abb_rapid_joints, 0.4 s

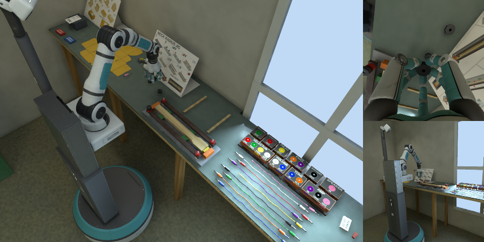R joints -16 31 103 1 46 42, 575 147 140, 0 1 -100, 89 -45 0, 26, tips 0 -21 145, 20 -7 145, 12 17 146, -14 17 145, -20 -6 145. Torso joints 754. Base. Camera -278 -961 1446, 45 43 -78, 73 -69 3
MoveAbsJ [-15.6,30.8,103.0,0.7,45.8,42.0], vmax, fine, tool0;
g_MoveTo 26.4;
Set_thumb [0.0,-20.6,145.3];
Set_index [20.4,-7.0,145.3];
Set_middle [12.2,17.2,145.5];
Set_ring [-13.6,17.2,145.4];
Set_little [-20.1,-6.5,145.4];
Set_torso [754.4];
Set_base [0.0,0.0,0.0];

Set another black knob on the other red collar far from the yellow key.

MoveAbsJ [-6.0,26.2,110.8,0.2,42.8,21.3], vmax, fine, tool0;
g_MoveTo 11.4;
Set_thumb [0.0,-6.8,138.2];
Set_index [0.6,0.7,133.4];
Set_middle [0.4,0.2,133.6];
Set_ring [-1.3,1.3,134.4];
Set_little [-1.0,-1.3,134.3];
Set_base [0.0,-0.2,0.0];
